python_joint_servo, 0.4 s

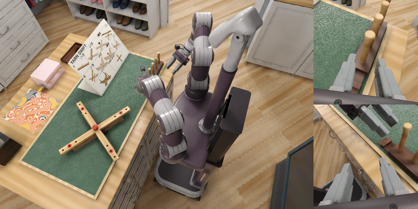R joints 69 7 43 108 -138 -70 -162, 257 -310 151, 40 71 -58, 87 -50 -1, 46. L joints -42 13 57 79 -57 -31 -148, 378 -231 115, 21 -78 -59, -97 -26 0, 34. Torso joints 765. Base. Camera -36 528 1214, 22 -46 -86, -92 -39 -3
right.servo_j([1.204, 0.119, 0.759, 1.880, -2.404, -1.214, -2.821])
right.gripper.move(0.046)
left.servo_j([-0.736, 0.233, 0.997, 1.380, -0.992, -0.549, -2.591])
left.gripper.move(0.034)
torso.move(0.765)
base.move(0.000, 0.000, 0.000)

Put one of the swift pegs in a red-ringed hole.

right.servo_j([1.204, 0.121, 0.759, 1.879, -2.404, -1.215, -2.821])
left.servo_j([-0.764, 0.347, 0.980, 1.273, -0.970, -0.541, -2.595])
